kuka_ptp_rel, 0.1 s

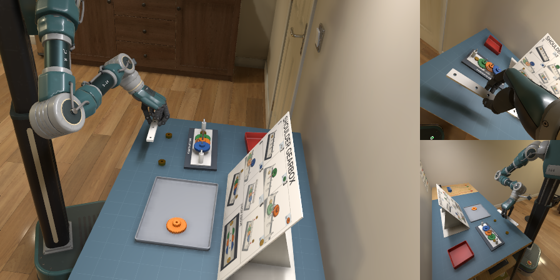R joints -14 52 -37 140 -9 -84 80, 308 -185 110, 1 1 -100, 94 -35 0, 17, tips 15 31 124, 24 62 126, 6 62 125, -10 43 56, -22 42 51. Torso joints 827. Base. Camera 85 -1275 801, 30 77 -57, 94 -32 7

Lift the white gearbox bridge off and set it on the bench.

PTP_REL {A1 -0.90, A2 -0.71, A3 -1.08, A4 -2.19, A5 -2.06, A6 1.95, A7 1.05}
GRIP(1.9)
SET_torso({t1 -1.1})
